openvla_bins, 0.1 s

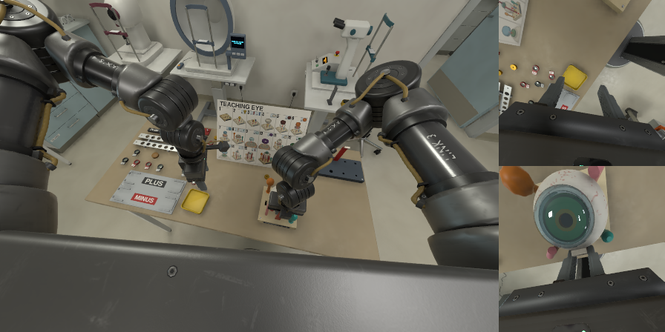R 117 167 605, 0 51 86, 98 18 -11, 22. L -151 39 554, 0 55 84, 7 83 -55, 63. Base. Camera 1584, 0 -54 -84

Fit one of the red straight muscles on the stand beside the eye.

128 128 128 128 128 128 30 128 128 128 128 128 128 149 128 128 128
